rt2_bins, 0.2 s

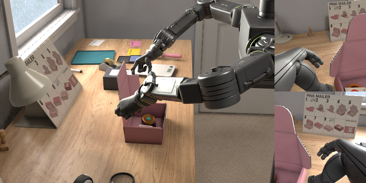R 527 -161 923, 2 59 -81, 98 -16 -10, 48, tips 13 9 105, 20 70 105, 5 70 105, -8 34 55, -18 33 50. L 523 170 922, 3 -59 -81, -98 -18 9, 49, tips 12 -8 105, 20 -69 105, 6 -70 105, -9 -34 55, -19 -34 49. Base. Camera 306 1399 1590, 14 -89 -43, -99 -14 -2

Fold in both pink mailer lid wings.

0 136 131 124 131 126 156 102 128 128 128 128 128 128 128 128 128 128 128 128 128 128 128 136 125 124 124 126 101 99 128 128 128 128 128 128 128 128 128 128 128 128 128 128 128 128 128 128
